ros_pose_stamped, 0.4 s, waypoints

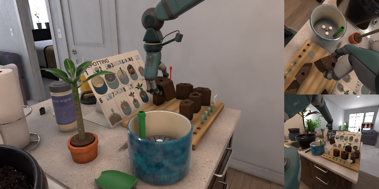R 523 336 1110, 17 -58 -80, -23 77 -60, 45, tips 15 18 124, 23 78 125, 6 78 125. Base. Camera -84 759 1358, 82 -45 -36, -49 -87 -3
pose: {position: {x: 0.5230, y: 0.3357, z: 1.1103}, orientation: {x: -0.136, y: 0.939, z: -0.313, w: 0.047}}
gripper: {position: 0.0447}
thumb: {thumb_x: 0.0150, thumb_y: 0.0181, thumb_z: 0.1239}
index: {index_x: 0.0232, index_y: 0.0777, index_z: 0.1251}
middle: {middle_x: 0.0064, middle_y: 0.0778, middle_z: 0.1248}
base: {forward: 0.0000, left: 0.0000, turn_left: 0.000}

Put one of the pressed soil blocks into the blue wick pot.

pose: {position: {x: 0.4297, y: 0.4123, z: 1.1350}, orientation: {x: -0.360, y: 0.877, z: -0.295, w: 0.119}}
gripper: {position: 0.0297}
thumb: {thumb_x: 0.0160, thumb_y: 0.0297, thumb_z: 0.1219}
index: {index_x: 0.0226, index_y: 0.0708, index_z: 0.1241}
middle: {middle_x: 0.0063, middle_y: 0.0719, middle_z: 0.1236}
